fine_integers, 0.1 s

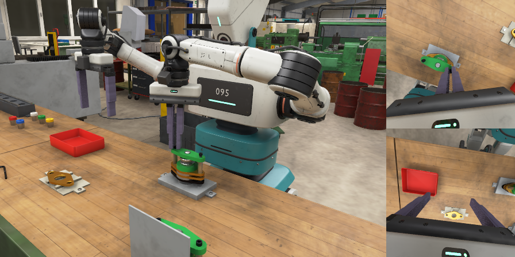R 400 -291 177, 0 0 -100, 1 100 0, 128. L 349 -16 114, 0 -1 -100, 51 -86 0, 9. Base. Camera 934 496 418, -75 -58 -32, -62 79 2
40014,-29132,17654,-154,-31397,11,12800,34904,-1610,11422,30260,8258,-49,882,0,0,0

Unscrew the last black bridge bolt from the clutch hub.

40023,-29134,17691,-147,-31402,7,12800,34899,-1615,11422,27496,15166,-6,0,0,-7,-1
